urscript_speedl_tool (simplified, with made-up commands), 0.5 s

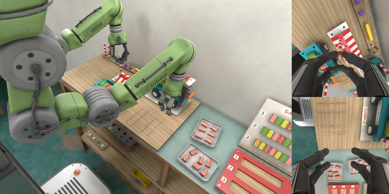R 125 562 542, 0 100 0, 65 0 76, 51, tips 18 -33 147, 18 34 147, -18 33 147, -18 -33 147. L -111 555 859, 10 98 -14, 95 -4 32, 7, tips 18 10 146, 18 -13 146, -18 -6 146, -18 5 146. Base. Camera 732, 3 69 72, 100 -4 0

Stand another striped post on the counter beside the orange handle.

right: speedl(in_tool([-0.001, 0.000, 0.000, 0.00, 0.00, 0.00]), a=5)
right: rq_move(153)
right: set_thumb([0.000, 0.000, 0.000])
right: set_index([0.000, 0.000, 0.000])
right: set_middle([0.000, 0.000, 0.000])
right: set_ring([0.000, 0.000, 0.000])
left: speedl(in_tool([-0.122, -0.003, 0.007, 0.07, 0.00, 0.41]), a=5)
left: rq_move(255)
left: set_thumb([0.000, 0.000, 0.000])
left: set_index([0.000, 0.000, 0.000])
left: set_middle([0.000, 0.000, 0.000])
left: set_ring([0.000, 0.000, 0.000])
set_base([0.000, 0.000, 0.000])
